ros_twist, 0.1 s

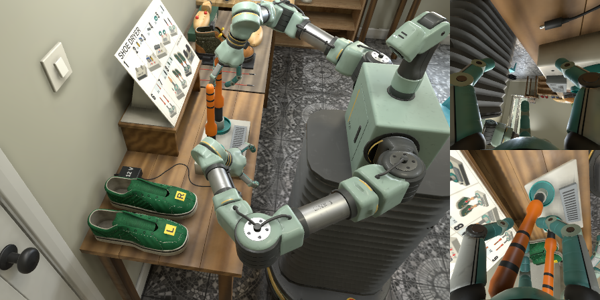R 532 -167 272, 34 0 -94, -52 83 -18, 44, tips 0 -30 147, 27 15 146, -26 15 146. L 410 58 103, -38 -52 -77, 90 -3 -43, 111, tips 0 64 147, 55 -32 147, -55 -32 147. Base. Camera 370 772 951, 10 -67 -73, -99 -15 1

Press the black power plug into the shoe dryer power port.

right_twist: {linear: {x: -0.001, y: 0.004, z: 0.001}, angular: {x: 0.00, y: 0.00, z: 0.00}}
right_gripper: {position: 0.046}
right_thumb: {thumb_x: 0.000, thumb_y: 0.000, thumb_z: 0.000}
right_index: {index_x: 0.000, index_y: 0.000, index_z: 0.000}
right_middle: {middle_x: -0.009, middle_y: 0.003, middle_z: 0.000}
left_twist: {linear: {x: 0.000, y: 0.000, z: 0.000}, angular: {x: 0.00, y: 0.00, z: 0.00}}
left_gripper: {position: 0.111}
left_thumb: {thumb_x: 0.000, thumb_y: 0.000, thumb_z: 0.000}
left_index: {index_x: 0.000, index_y: 0.000, index_z: 0.000}
left_middle: {middle_x: 0.000, middle_y: 0.000, middle_z: 0.000}
cmd_vel: {linear: {x: 0.000, y: 0.000}, angular: {z: 0.00}}
